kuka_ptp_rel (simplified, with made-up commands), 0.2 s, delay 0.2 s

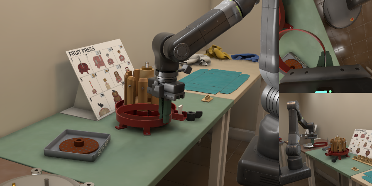R joints -47 22 100 0 58 -25, 379 245 136, 0 1 -100, -95 32 1, 4. Torso joints 378. Base. Camera -51 1274 542, 43 -86 -28, -89 -45 2

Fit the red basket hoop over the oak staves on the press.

PTP_REL {A1 4.39, A2 -5.05, A3 -1.70, A4 0.01, A5 6.74, A6 -4.40}
GRIP(0.0)
